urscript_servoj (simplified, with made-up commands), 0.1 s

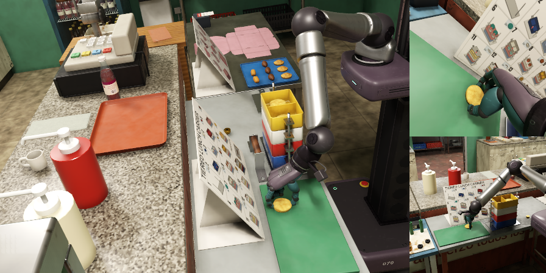R joints -29 70 36 78 82 -53 -66, 502 433 25, 0 0 -100, 100 0 0, 34, tips 15 12 124, 15 77 125, 6 44 67, -10 40 60, -21 40 55. Torso joints 757. Base. Camera 688 1254 872, 1 -83 -56, -99 7 -13
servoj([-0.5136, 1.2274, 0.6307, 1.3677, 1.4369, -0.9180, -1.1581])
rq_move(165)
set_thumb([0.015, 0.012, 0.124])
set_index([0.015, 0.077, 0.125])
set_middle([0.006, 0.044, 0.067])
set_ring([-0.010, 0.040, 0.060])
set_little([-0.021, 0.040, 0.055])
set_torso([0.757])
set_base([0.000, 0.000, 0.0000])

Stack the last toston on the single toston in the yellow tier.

servoj([-0.5071, 1.2056, 0.6408, 1.3773, 1.4529, -0.9256, -1.1737])
rq_move(205)
set_thumb([0.015, 0.024, 0.123])
set_index([0.016, 0.065, 0.123])
set_middle([0.006, 0.044, 0.064])
set_ring([-0.010, 0.041, 0.057])
set_little([-0.021, 0.041, 0.053])
set_base([0.000, 0.000, 0.0001])
